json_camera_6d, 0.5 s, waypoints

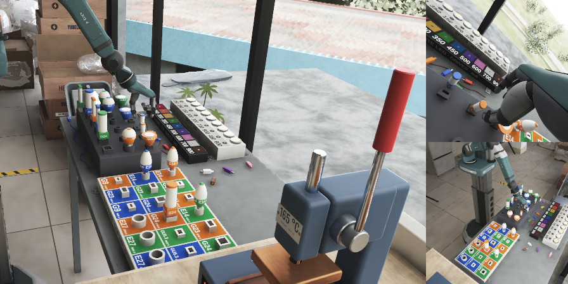R -256 -101 1591, -9 90 42, 94 -6 33, 28, tips 15 17 124, 15 77 125, 6 43 74. Base. Camera 787, 10 -90 -42
{"arm": {"position": [-0.256, -0.101, 1.591], "rotation": [-0.323, -0.426, 0.845, 0.942, -0.060, 0.330], "gripper": 0.028, "thumb": [0.015, 0.017, 0.124], "index": [0.015, 0.077, 0.125], "middle": [0.006, 0.043, 0.074]}, "base": [0.000, 0.000, 0.000]}

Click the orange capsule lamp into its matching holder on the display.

{"arm": {"position": [-0.258, -0.089, 1.599], "rotation": [-0.324, -0.426, 0.845, 0.942, -0.060, 0.331], "gripper": 0.023, "thumb": [0.015, 0.021, 0.124], "index": [0.015, 0.073, 0.125], "middle": [0.006, 0.043, 0.074]}, "base": [0.000, 0.000, 0.000]}
